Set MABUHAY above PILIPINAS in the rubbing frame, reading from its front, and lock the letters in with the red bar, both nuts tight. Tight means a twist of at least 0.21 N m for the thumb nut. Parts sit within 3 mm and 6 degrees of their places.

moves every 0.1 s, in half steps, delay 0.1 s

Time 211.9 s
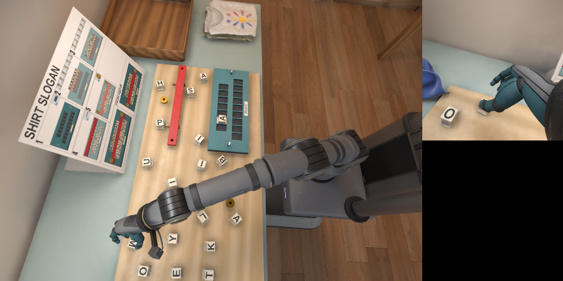C568 R453657240487585448403500525026t513513604i513566605m506537563e560615286

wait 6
R500512502
R500528502
R500538500
R500538500
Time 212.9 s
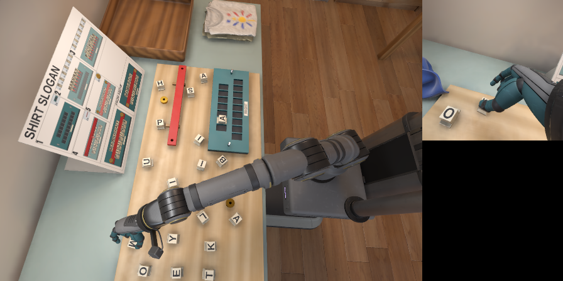C568 R453660240487585448403500525026t513513604i513566605m506537563e560615286

R502526500
hold
hold
R500498502
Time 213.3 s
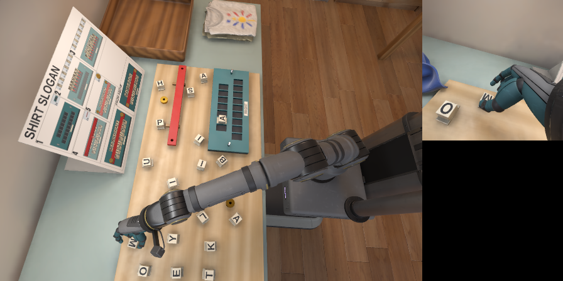C568 R453665240487585448403500525026t513513604i513566605m506537563e559616286

hold
R500494502
R500470502
R500446502
R500448502
hold
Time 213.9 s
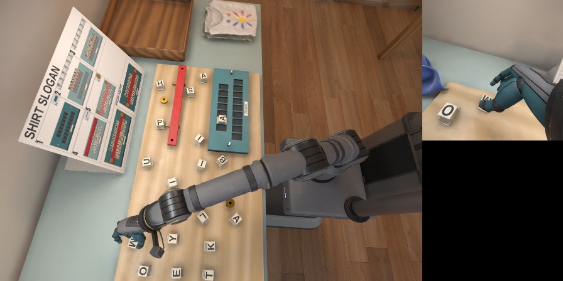C568 R453659240487585448403500525026t513513604i513566605m506537563e560615286

hold
hold
hold
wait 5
R500512502
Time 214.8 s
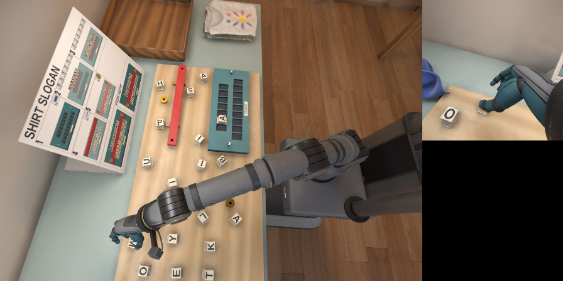C568 R453657240487585448403500525026t513513604i513566605m506537563e560615286

R500528502
R500540502
R500538502
R500524502
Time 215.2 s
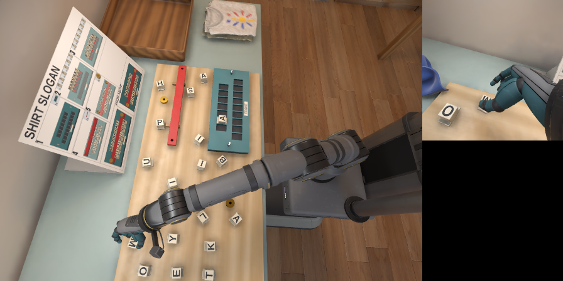C568 R453663240487585448403500525026t513513604i513566605m506537563e559616286

R500512502
hold
hold
hold
R500470500
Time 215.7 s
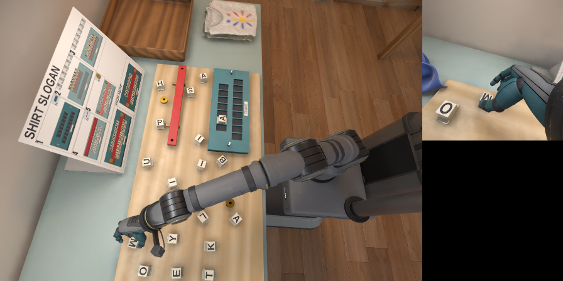C568 R453665240487585448403500525026t513513604i513566605m506537563e559616286

R500444500
R500446502
hold
R500492502
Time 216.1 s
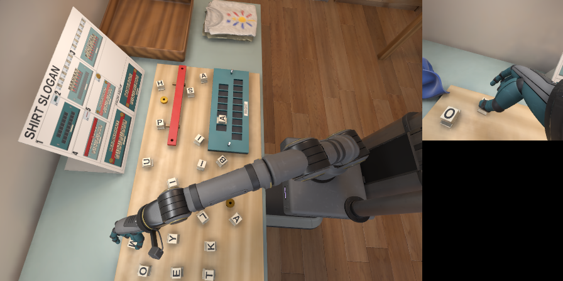C568 R453658240487585448403500525026t513513604i513566605m506537563e560615286

hold
hold
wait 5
R500514502
R500528502
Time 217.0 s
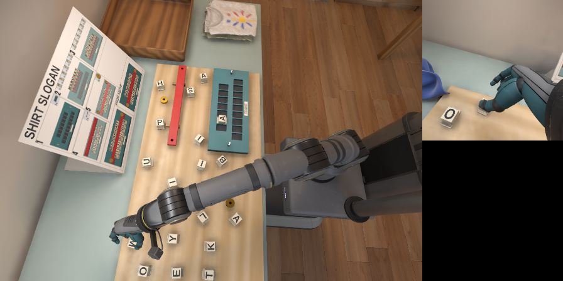C568 R453657240487585448403500525026t513513604i513566605m506537563e560615286

R500540502
R500538502
R500526502
hold
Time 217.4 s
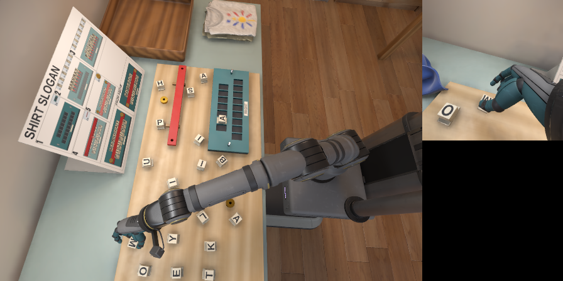C568 R453663240487585448403500525026t513513604i513566605m506537563e559616286

hold
hold
R500470502
R500444502
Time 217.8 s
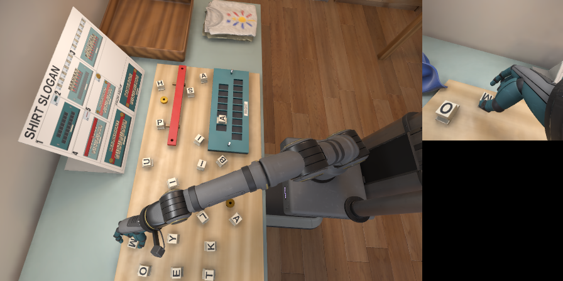C568 R453664240487585448403500525026t513513604i513566605m506537563e559616286

R500446502
hold
hold
hold
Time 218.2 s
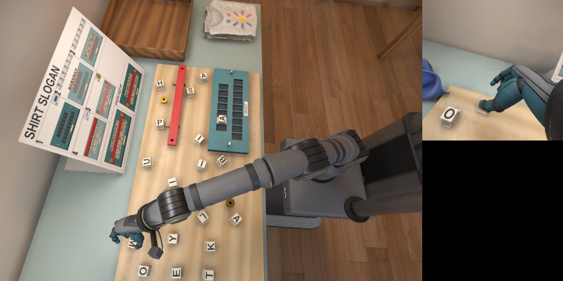C568 R453657240487585448403500525026t513513604i513566605m506537563e560615286

R500498502
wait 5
R500512502
R500528502
R500540500
R500538500
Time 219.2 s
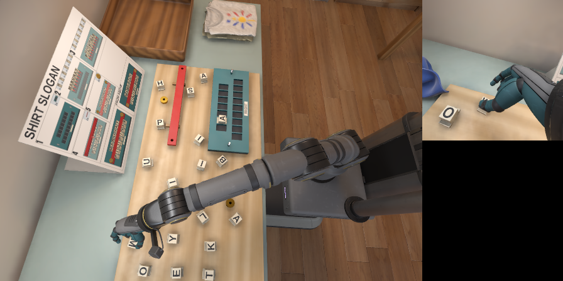C568 R453661240487585448403500525026t513513604i513566605m506537563e559616286

R500524500
hold
hold
R500500502
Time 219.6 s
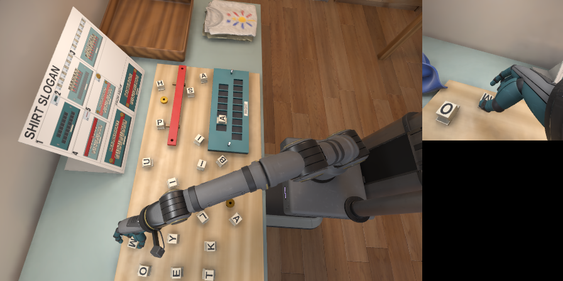C568 R453665240487585448403500525026t513513604i513566605m506537563e559616286

hold
R500494502
R500470502
R500448502
R500452502
R502472502
